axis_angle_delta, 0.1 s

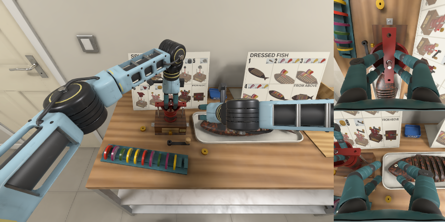R 498 -172 171, 71 0 -71, 0 -100 0, 34, tips 19 -25 131, 19 25 131, -19 25 131, -19 -25 131. L 566 -18 153, 0 0 -100, 100 -1 0, 16, tips 18 16 130, 19 -17 130, -19 -17 131, -19 16 130. Base. Head 0 46. Camera 136 -2 554, 69 0 -72, 0 -100 0

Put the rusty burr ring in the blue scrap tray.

right position: -0.1 0.0 0.0; gripper: 3.4; thumb: 0.0 -0.1 0.0; index: 0.0 0.0 0.0; middle: 0.0 0.0 0.0; ring: 0.0 0.0 0.0
left position: 0.0 0.0 2.5; rotation: 0.12 -0.39 0.91 0.1; gripper: 0.2; thumb: 0.0 -3.6 -2.4; index: 0.0 4.7 -4.2; middle: 0.0 4.8 -4.3; ring: 0.0 -4.7 -4.1
base: 0.0 0.0 0.0
